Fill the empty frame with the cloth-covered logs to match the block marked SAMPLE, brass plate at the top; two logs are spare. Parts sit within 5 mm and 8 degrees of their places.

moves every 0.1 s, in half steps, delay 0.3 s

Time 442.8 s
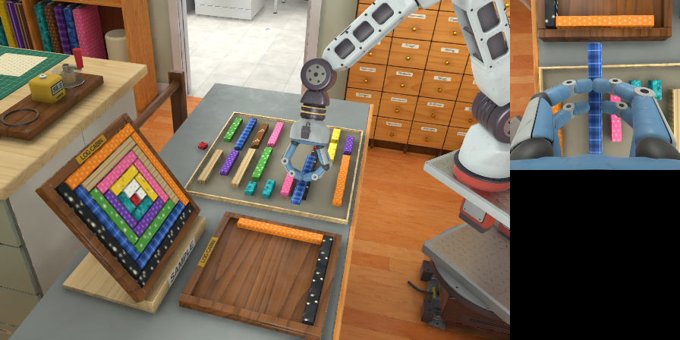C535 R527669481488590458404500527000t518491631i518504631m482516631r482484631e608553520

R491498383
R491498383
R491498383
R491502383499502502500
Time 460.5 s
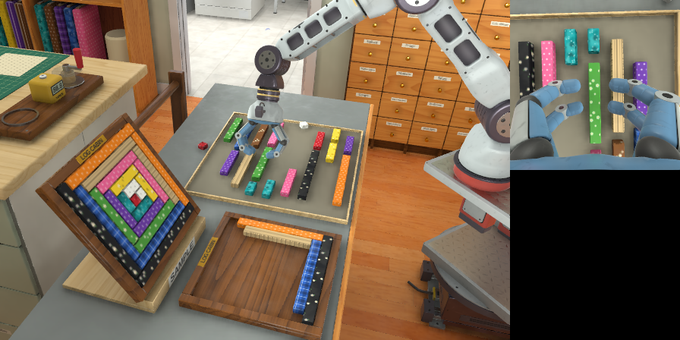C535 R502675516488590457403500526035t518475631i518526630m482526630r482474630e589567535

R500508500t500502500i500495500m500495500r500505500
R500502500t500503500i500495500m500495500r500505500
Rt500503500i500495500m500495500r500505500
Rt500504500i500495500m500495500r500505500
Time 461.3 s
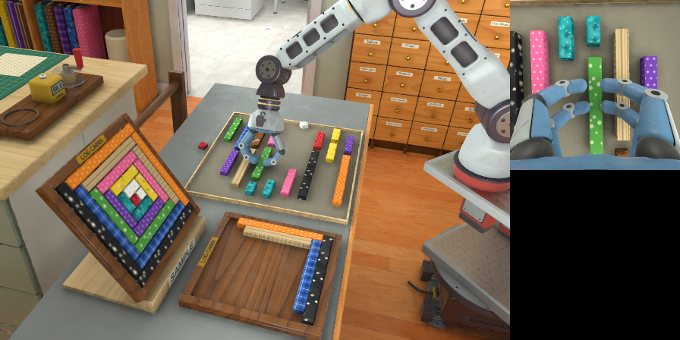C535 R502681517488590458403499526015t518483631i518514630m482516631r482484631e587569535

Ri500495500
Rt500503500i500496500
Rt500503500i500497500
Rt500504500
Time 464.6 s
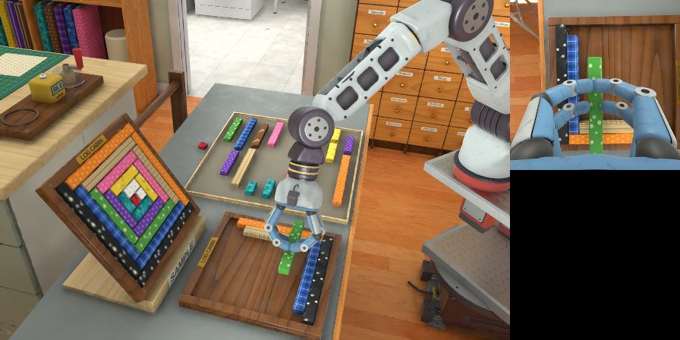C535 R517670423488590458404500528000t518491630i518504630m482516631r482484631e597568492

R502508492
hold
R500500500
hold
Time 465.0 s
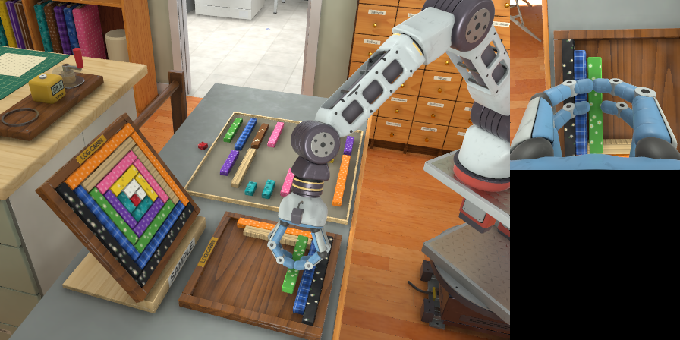C535 R518673415488590458404500528000t518491630i518504630m482516631r482484631e596571486

hold
Rr500504498
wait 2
R501508498501500498500
R503516499503500499500
R504522497
R504518500
R504516500
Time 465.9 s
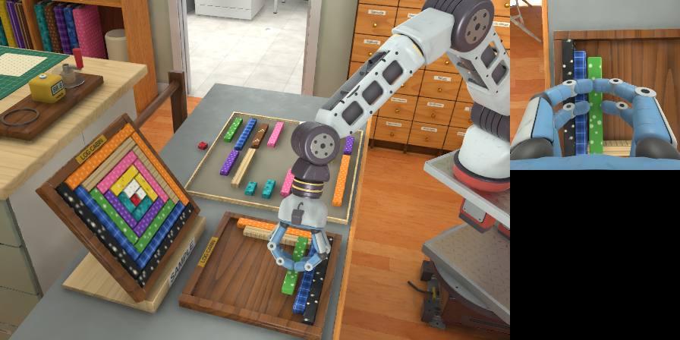C535 R518673415488590458404500528000t518491630i518504630m482516631r482484631e596571486

R504510502
R505506503
R507502504
R505502503
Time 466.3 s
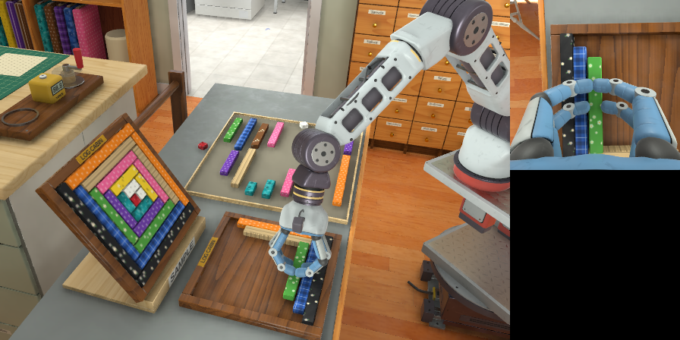C535 R519677415488590459404500528000t518491630i518504630m482516631r482484631e596572485

hold
hold
hold
hold
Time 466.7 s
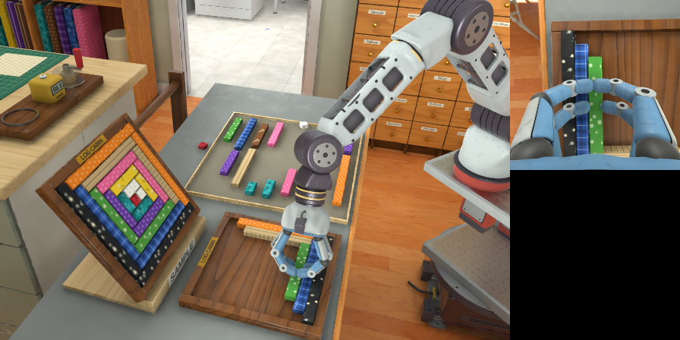C535 R520678416488590459404500528000t518491630i518504630m482516631r482485631e596572485

R501500503t500497500i500504500m500499499r500500499
Rt500488501i500515501m500505500r500494500
R502496501t500483501i500522501m500509500r500489500
R500486500t500486501i500518500m500509500
R501474507
R499464531t500498500
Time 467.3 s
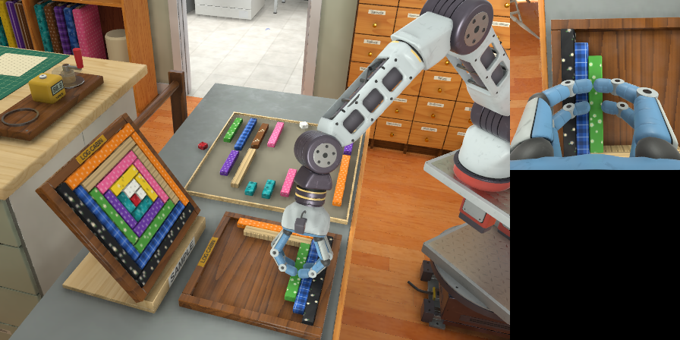C535 R520678416488590459404500528006t518487630i518509630m482517631r482484630e596572486

R498460561i500501500
R501468590
R502480608
R500490616
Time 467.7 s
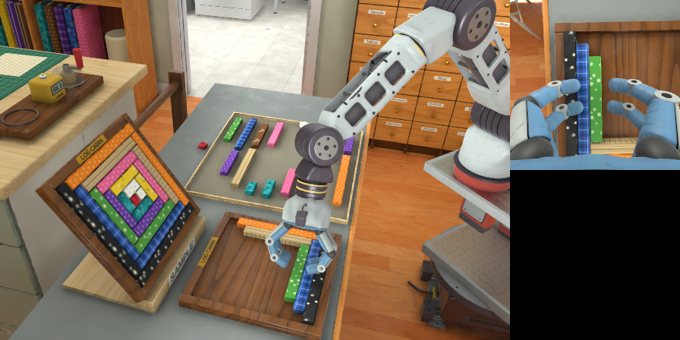C535 R520674418488590459404500528037t518473631i518526630m482526631r482474631e598569488

R499496618
R502500617501498498500
R502500617
R502500617
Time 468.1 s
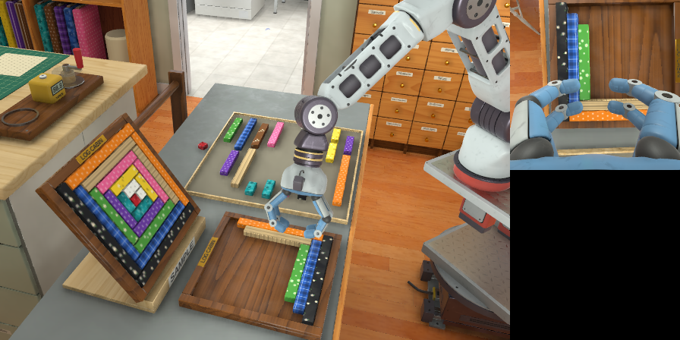C535 R520669439488590458404500528037t518473631i518526631m482526631r482474631e601562499

R501502619500500500500
R499504618
R501506615
R502512604501498498500
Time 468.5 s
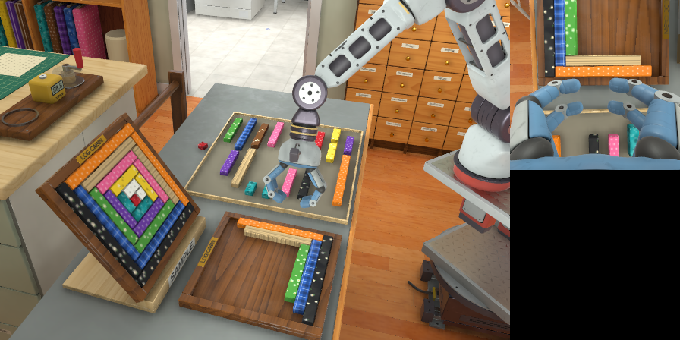C535 R520668463488590458404500527037t518473631i518526631m482526631r482474631e602558510

R501516590
R499520559
R500518530
R501514510
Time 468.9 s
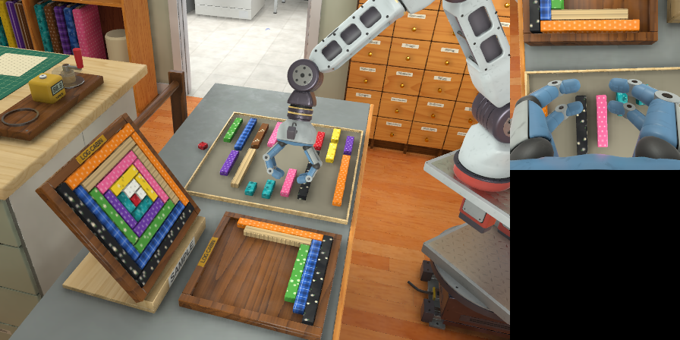C535 R520670486488590457404500527037t518473631i518526631m482526631r482474631e602556521

R500508504
hold
hold
hold
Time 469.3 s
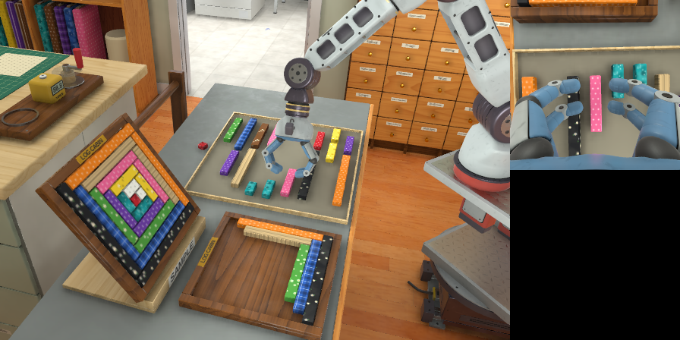C535 R520673494489590458403500526037t518473631i518526631m482526631r482474631e600557525

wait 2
R501516503t500505500i500497500m500496500r500504500
R503530504t500506500i500495500m500495500r500505500
R503536504i500495500m500495500r500505500
R501528503i500495500m500495500r500505500
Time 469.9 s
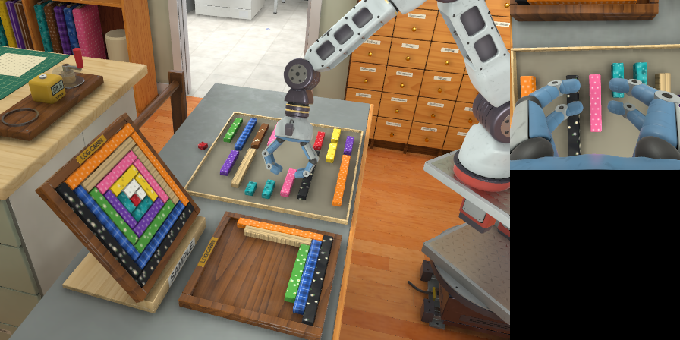C535 R519674494489590458404500526037t518473631i518526631m482526631r482474631e600558525

R499520502t500502500i500495500m500495500r500505500
Rt500502499i500495500m500495500r500505500
Rt500503499i500495500m500495500r500505500
Rt500504500i500495500m500495500r500505500
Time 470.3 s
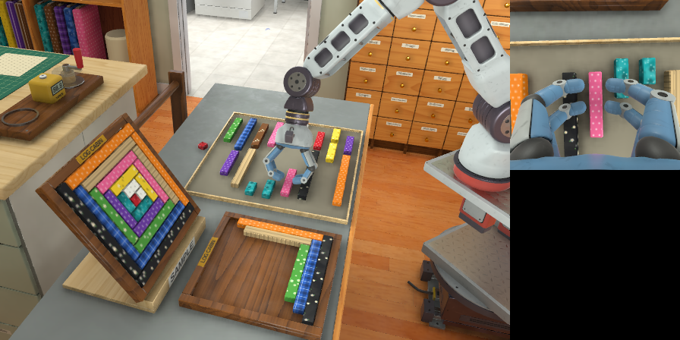C535 R520680495489590458404500526026t518479631i518521631m482521631r482479631e597560525

Ri500495500m500495500r500505500
Rt500504500i500495500m500499499r500500499
Rt500504500i500495500
Rt500504500i500495500m500500499
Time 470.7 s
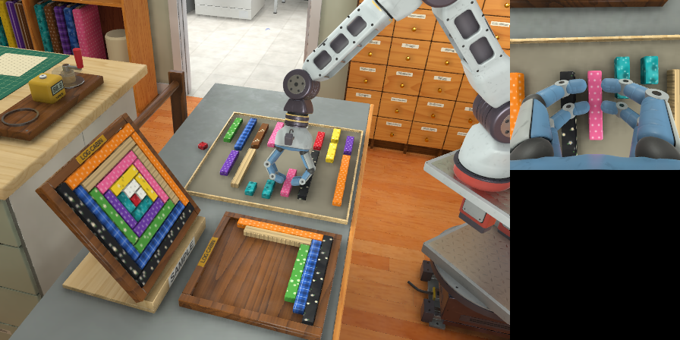C535 R519681495489590458404500526017t518483630i518515631m482516631r482484631e597560525

Rt500504500i500495500
Rt500504500i500495500
Rt500504500i500496500
Rt500504500
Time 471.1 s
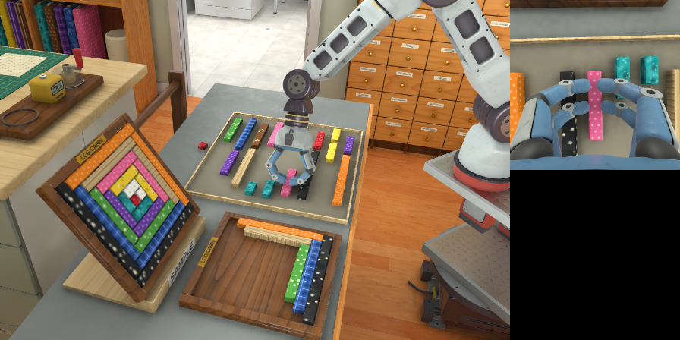C535 R519681495489590458404500526006t518487631i518509631m482516631r482484631e597560525

Rt500504500
Rt500504499
Rt500501498i500496497m500496498r500503499
hold
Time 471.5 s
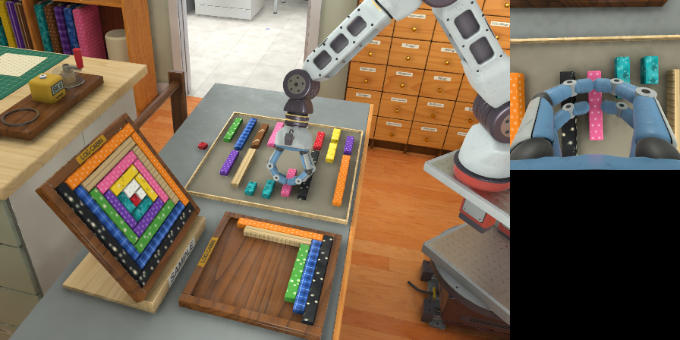C535 R519681495489590458404500526000t518492631i518505631m482516631r482484630e597560525

Rt500501498i500494497m500495498r500504498
R500492500i500495498
R501482498499500502500
R499466490499494502500
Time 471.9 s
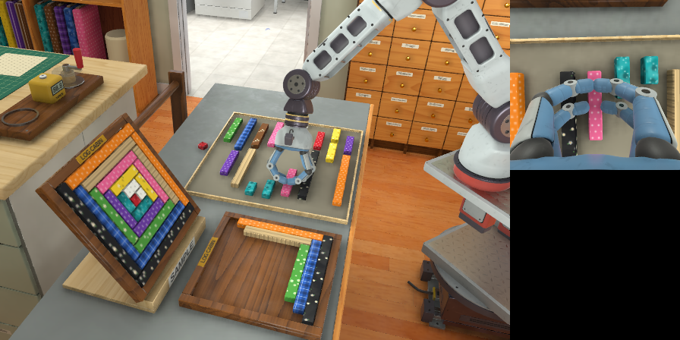C535 R519681495489590458404500526000t518492631i518505630m482515631r482484631e597560525

R498456478500486500500
R497460464500474500500
R496470454500466500500t500502499i500497498
R492482448500462500500
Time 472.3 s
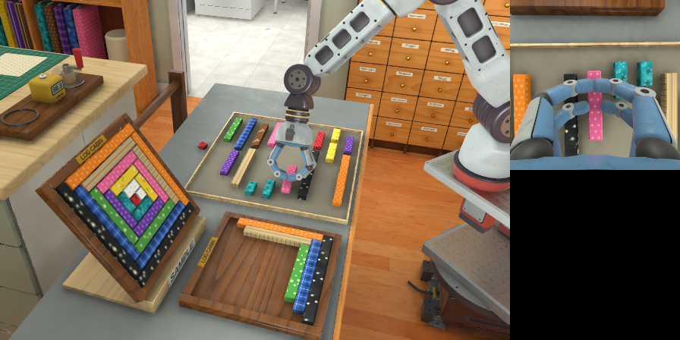C535 R519676494489590457403500524000t518492631i518504631m482515631r482484631e599559525

R492486448500462500500t500501499
R492492448500462500500
R494494449500462500500
R494498449501462498500
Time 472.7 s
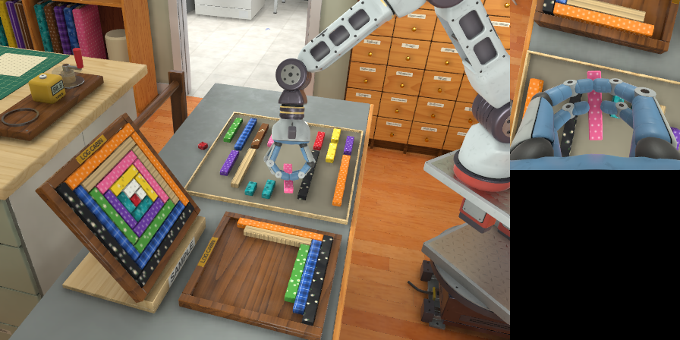C535 R519670483501590456400499497000t518492631i518504631m482515631r482484631e597561520

R494496449498462499500
R494498449498462499500
R493500450500462500500
R493500450500462500500i500498498
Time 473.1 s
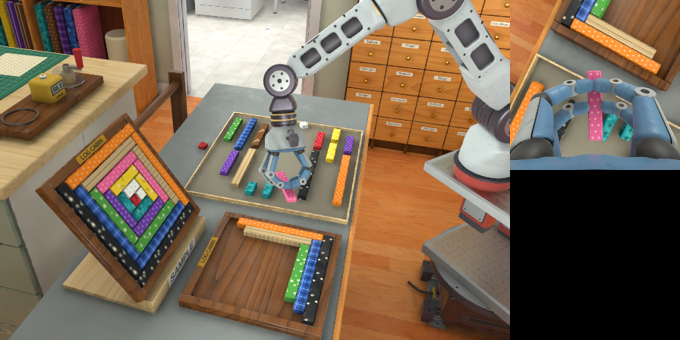C535 R518669474511590458403500474000t518491631i518504630m482515631r482484631e593564516

R493500450500464500500
R493500450500464500500
R493500450500462500500
R491502450500462500500t500501499
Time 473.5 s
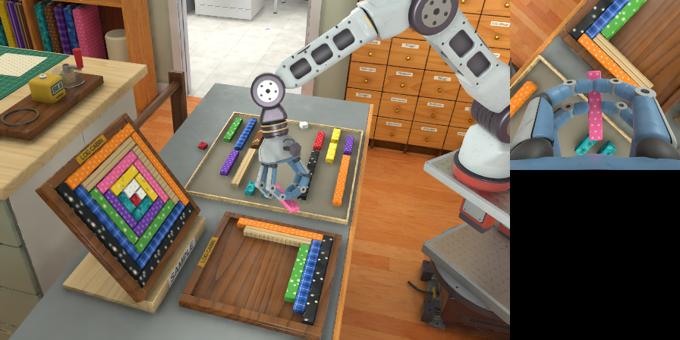C535 R517669464522590462414500449000t518491630i518504630m482515631r482484631e587570510

R491502450500462500500
R493502450500462500500
R492502452500462500500
R492506452500464500500
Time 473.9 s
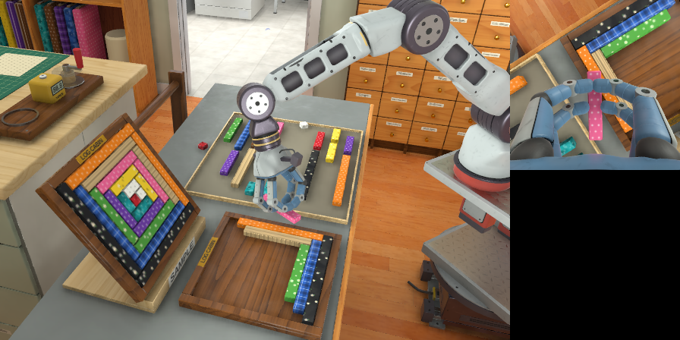C535 R516669454531590470431500428000t518491630i518504630m482515631r482484631e582578502

R489508453500464500500
R492508457500466500500
R493510462501470498500
R495512472500478500500
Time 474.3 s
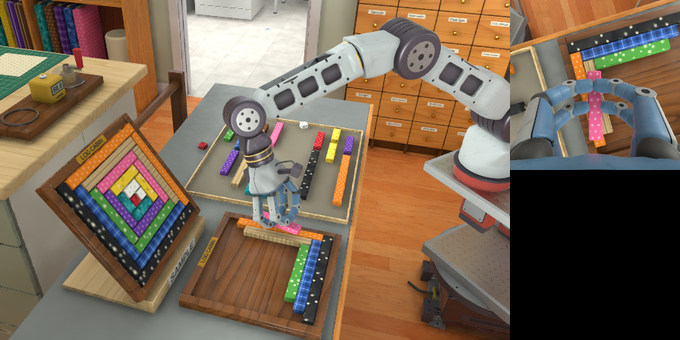C535 R515670445538590479452500412000t518491630i518504630m482515631r482484631e577589494

R495514484500486500500
R498508495
R499506497
hold
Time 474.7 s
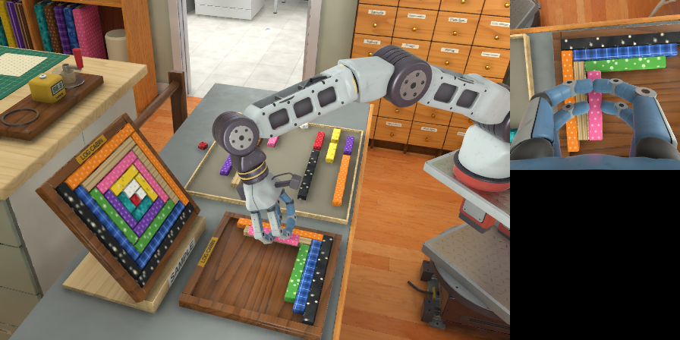C535 R514672438541590487470500405000t518491630i518504630m482515631r482484631e573602487

hold
hold
hold
hold
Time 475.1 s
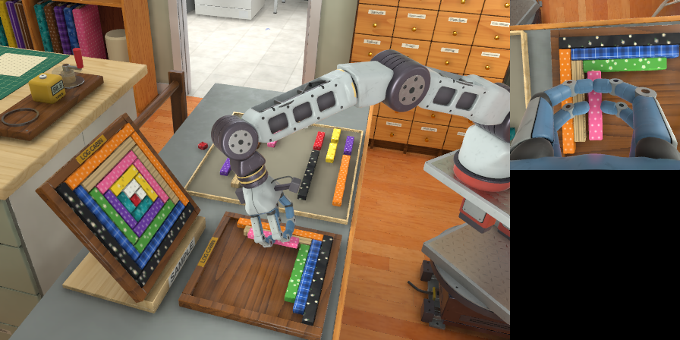C535 R514673437541590487471500404000t518491630i518504630m482515631r482484631e573604486

R500508504498498499500
R501516507499498497500
R501522507
R502520505
R503514504
R504508502
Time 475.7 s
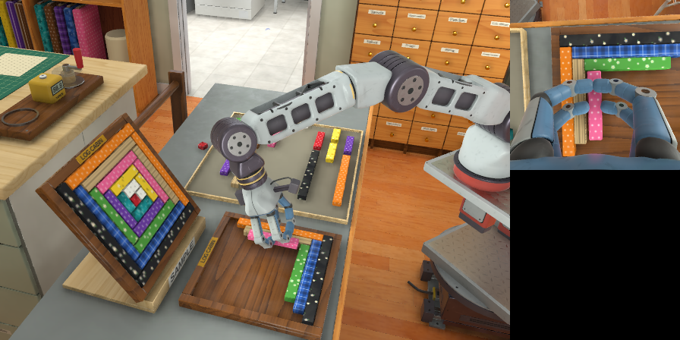C535 R514675438543590487472500404000t518491630i518504630m482515631r482484631e572604486

R505504503
R507504504
hold
R502502501
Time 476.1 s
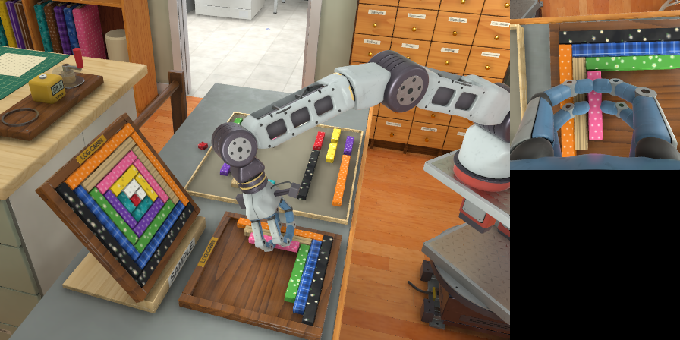C535 R514677439543590487472500404000t518491630i518504630m482515631r482484631e572604486

hold
hold
Ri500498499
Rt500496500i500504500m500499499r500501499
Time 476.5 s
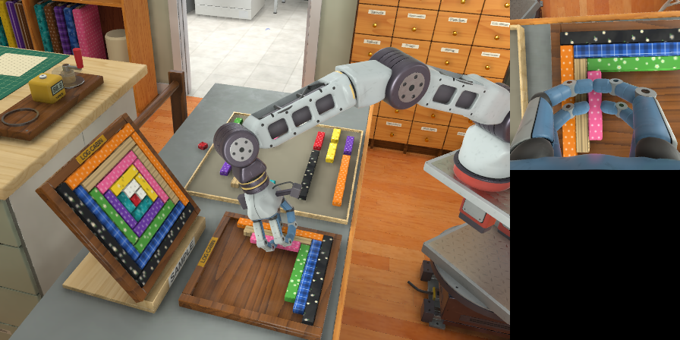C535 R515678440543590487472500404000t518491630i518504630m482515631r482484631e573603487

R503500499t500488501i500515501m500506499r500495500
R503496499t500483501i500522501m500510500r500491500
R500486500t500486500m500510500r500491500
R497474505500502500500t500493500r500494500
R490466522500512500500
R484464541500524500500
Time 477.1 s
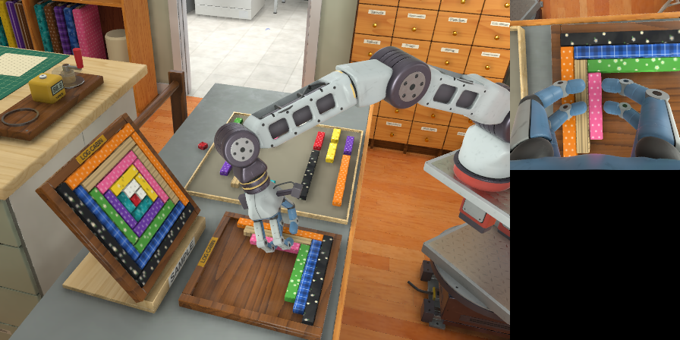C535 R516677439543590487472500404032t518475631i518523631m482523631r482477631e573602487

R476470560500534500500
R472480567500538500500
R470488570500540500500i500499500
R470494570500540500500
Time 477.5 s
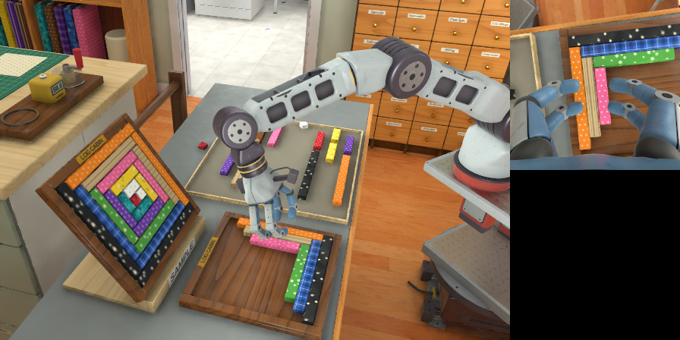C535 R513671445541590483461500408038t518473631i518527631m482526630r482474631e573598490

R470496570500542500500
R469498569502542501500
R469498569502540501500
R469500569500540500500
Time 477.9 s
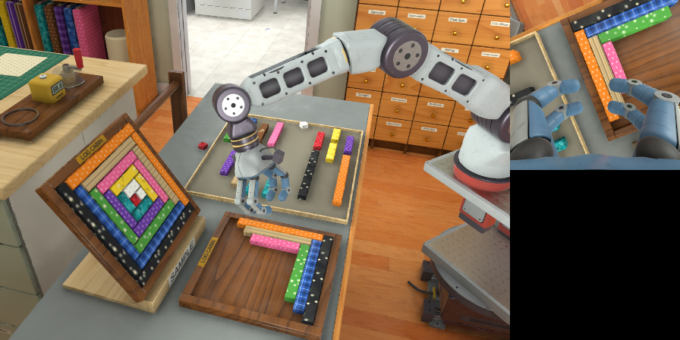C535 R506669460534589471434500425037t518473631i518526631m482526630r482474631e574590503

R469500572499540502500
R469498572499540502500
R469498572502540501500
R468502571502540501500
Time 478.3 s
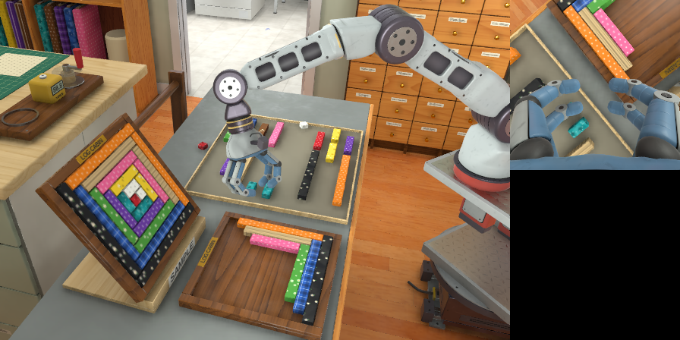C535 R500668473525590464417500444037t518473631i518526631m482526630r482474631e574587511

R468500571500542500500
R468500574500542500500
R468502574500540500500
R468502574501540503500
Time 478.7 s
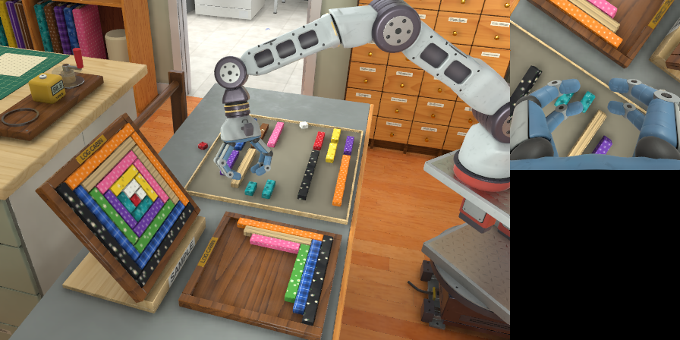C535 R493668487513590458405500469037t518473631i518526631m482526630r482474631e574584520

R467506573501540503500
R468506574502540501500
R471512566500536500500
R474514559500532500500
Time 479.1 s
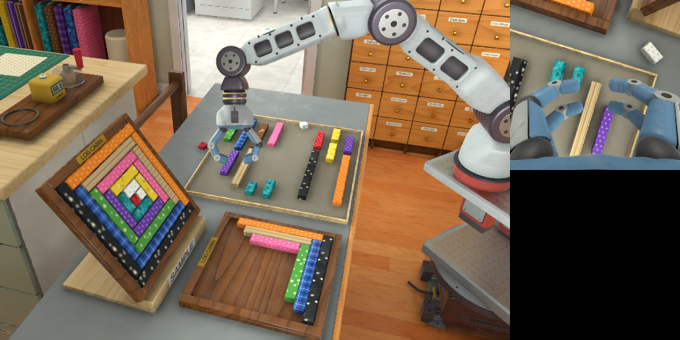C535 R486669502501590456400500498037t518473631i518526631m482526630r482474631e575583528

R483518539500522500500
R492516523500514500500
R495512509
R497506505
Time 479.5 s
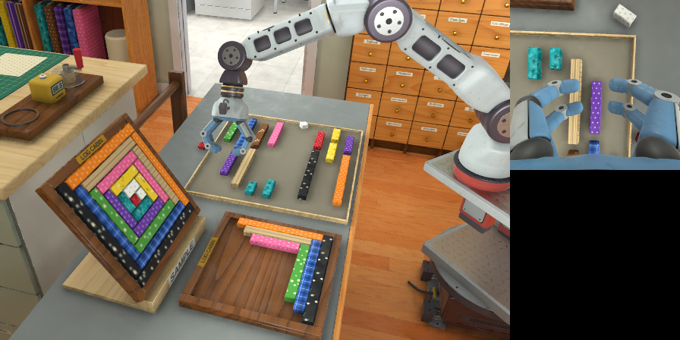C535 R479671515491590457402500522037t518473631i518526631m482526630r482474631e575584534

hold
hold
hold
hold
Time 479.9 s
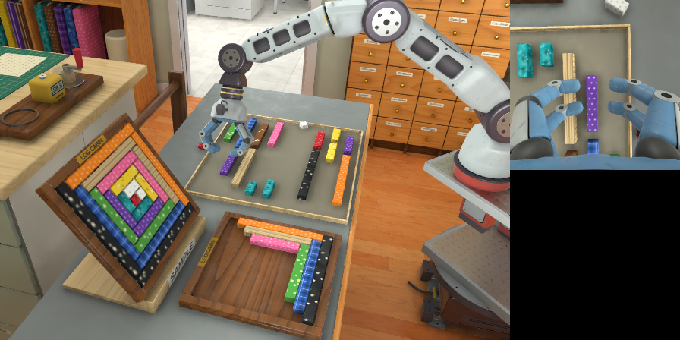C535 R478673517489590458403500526037t518473631i518526631m482526630r482474631e574585536

hold
R508516502t500504500i500496500m500497500r500503500
R512532502t500505500i500495500m500495500r500505500
R511538501t500505500i500495500r500505500
R504532500i500495500m500495500r500505500
R502520501502500501500t500502500i500495500m500495500r500505500
R500510500t500502500i500495500m500495500r500505500
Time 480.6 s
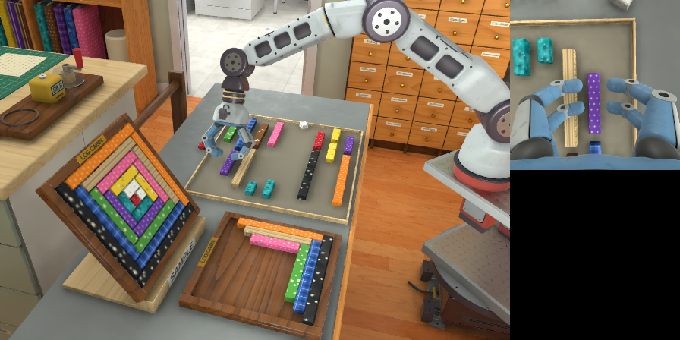C535 R480677517489590457403500526029t518477631i518522631m482523630r482477631e574585536

Rt500503499i500495499m500495500r500505500
Rt500504499i500495499m500495500r500505500
Rt500504500i500495500m500495500r500505500
Rt500504500i500495500m500500499r500500499
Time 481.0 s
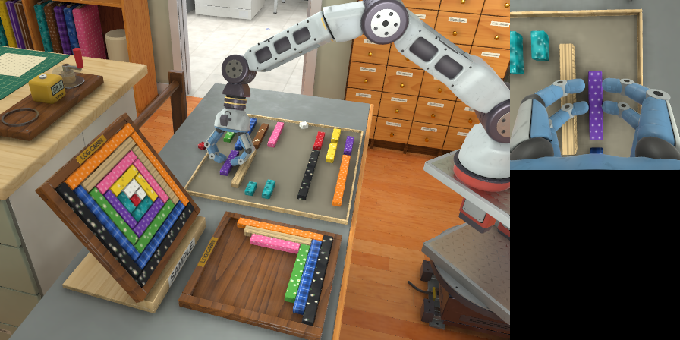C535 R480681517488590458403500526019t518481631i518516631m482517630r482484630e574586536

Rt500504500i500495500m500500499r500500499
Rt500504500i500495500
Rt500504500i500495500
Rt500504500i500495500
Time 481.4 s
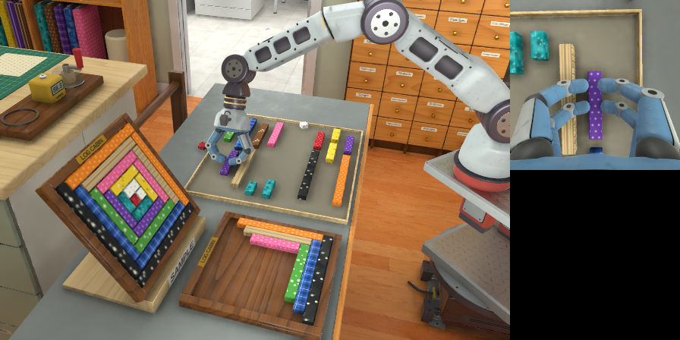C535 R480681517488590458403500526010t518485631i518511630m482516631r482484631e574586536

Rt500504500
Rt500504500
Rt500504500
Rt500504500
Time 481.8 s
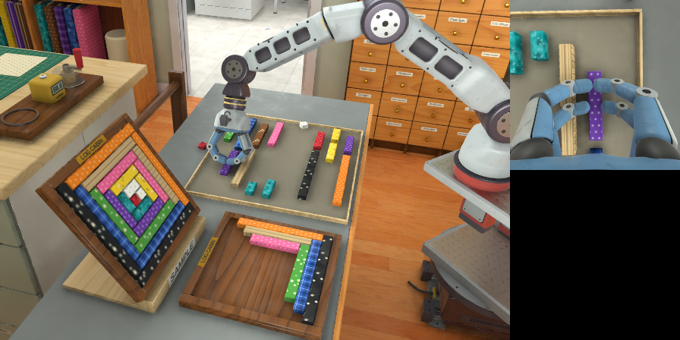C535 R480681517488590458403500526000t518490631i518505631m482516631r482484631e574586536

Rt500500499i500498499m500498500r500502500
Rt500500498i500496498m500497499r500503499
Ri500495497
R500492500t500502498m500496498r500504498
R500482500i500496498
R504464489
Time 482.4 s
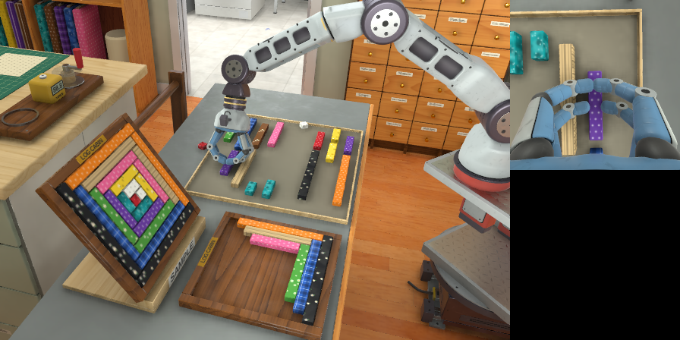C535 R480681517488590458403500526000t518492631i518505631m482516631r482484631e574586536

R509452471
R518450442
R526464416
R531478398498502499500
